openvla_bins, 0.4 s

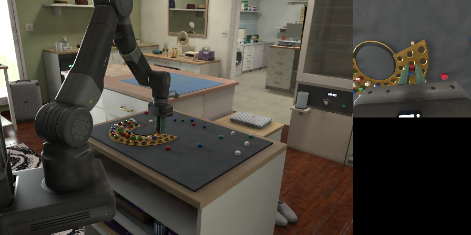R -72 55 1293, -2 94 33, 72 24 -65, 14. Base. Camera 533, 2 -94 -33

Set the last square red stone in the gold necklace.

128 135 132 128 128 128 1 128 128 128
